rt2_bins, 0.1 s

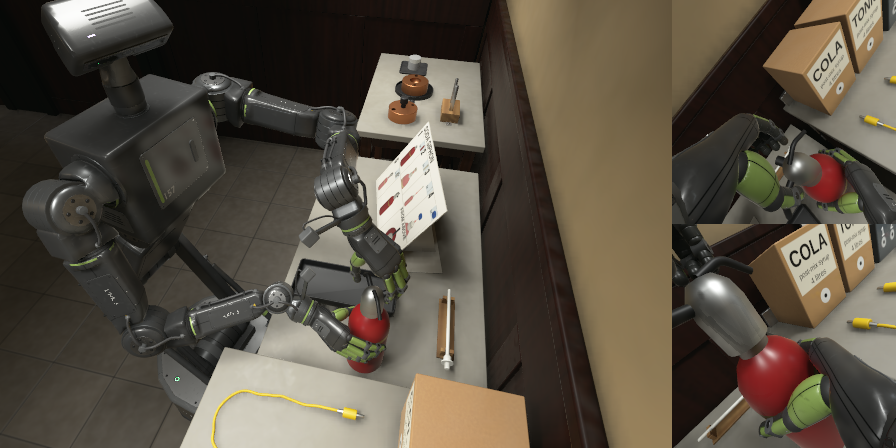R 579 -24 143, 64 64 -42, 71 -71 1, 90, tips 15 -2 125, 21 105 123, 4 100 126, -13 101 122, -28 105 101. L 575 -32 312, 0 1 -100, -98 21 0, 59, tips 15 -10 124, 21 -84 126, 4 -84 125, -13 -84 121, -27 -86 109. Base. Camera 695 -473 966, -29 63 -72, 91 42 1

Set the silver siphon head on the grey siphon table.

0 128 128 128 128 128 128 58 128 128 128 128 128 128 128 128 128 128 128 128 128 128 128 128 128 117 128 128 128 101 128 128 128 128 128 128 128 128 128 128 128 128 128 128 128 128 128 128
